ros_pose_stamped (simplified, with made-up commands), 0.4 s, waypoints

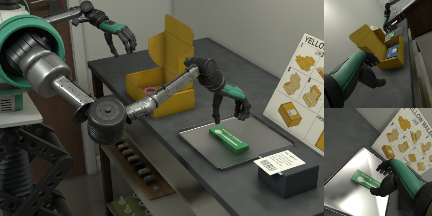R 581 -366 905, -2 0 -100, 100 5 -2, 58, tips 15 10 124, 21 83 125, 4 83 126, -12 83 122, -27 86 109. L 474 214 946, 19 -36 -92, -42 81 -40, 55, tips 15 -12 125, 21 -82 126, 4 -82 125, -12 -83 122, -27 -84 109. Base. Camera -211 -1598 1679, 38 81 -45, 90 -44 -3
right_pose: {position: {x: 0.5809, y: -0.3661, z: 0.9051}, orientation: {x: -0.688, y: -0.726, z: 0.005, w: 0.006}}
right_gripper: {position: 0.0579}
right_thumb: {thumb_x: 0.0152, thumb_y: 0.0103, thumb_z: 0.1243}
right_index: {index_x: 0.0213, index_y: 0.0831, index_z: 0.1255}
right_middle: {middle_x: 0.0036, middle_y: 0.0834, middle_z: 0.1256}
right_ring: {ring_x: -0.0124, ring_y: 0.0835, ring_z: 0.1215}
right_little: {little_x: -0.0273, little_y: 0.0864, little_z: 0.1088}
left_pose: {position: {x: 0.4737, y: 0.2137, z: 0.9457}, orientation: {x: -0.233, y: 0.950, z: -0.200, w: 0.051}}
left_gripper: {position: 0.0553}
left_thumb: {thumb_x: 0.0154, thumb_y: -0.0116, thumb_z: 0.1247}
left_index: {index_x: 0.0213, index_y: -0.0821, index_z: 0.1255}
left_middle: {middle_x: 0.0039, middle_y: -0.0817, middle_z: 0.1254}
left_ring: {ring_x: -0.0122, ring_y: -0.0825, ring_z: 0.1216}
left_little: {little_x: -0.0273, little_y: -0.0842, little_z: 0.1091}
base: {forward: 0.0000, left: 0.0000, turn_left: 0.000}

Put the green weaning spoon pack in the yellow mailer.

right_pose: {position: {x: 0.5831, y: -0.3688, z: 0.8739}, orientation: {x: -0.688, y: -0.726, z: 0.003, w: 0.000}}
right_gripper: {position: 0.0583}
right_thumb: {thumb_x: 0.0153, thumb_y: 0.0088, thumb_z: 0.1243}
right_index: {index_x: 0.0213, index_y: 0.0845, index_z: 0.1255}
right_middle: {middle_x: 0.0036, middle_y: 0.0850, middle_z: 0.1256}
right_ring: {ring_x: -0.0124, ring_y: 0.0850, ring_z: 0.1215}
right_little: {little_x: -0.0273, little_y: 0.0874, little_z: 0.1088}
left_pose: {position: {x: 0.4737, y: 0.2139, z: 0.9457}, orientation: {x: -0.233, y: 0.950, z: -0.200, w: 0.050}}
left_index: {index_x: 0.0214, index_y: -0.0826, index_z: 0.1258}
left_ring: {ring_x: -0.0121, ring_y: -0.0827, ring_z: 0.1216}
left_little: {little_x: -0.0274, little_y: -0.0840, little_z: 0.1090}
base: {forward: 0.0001, left: -0.0001, turn_left: 0.000}
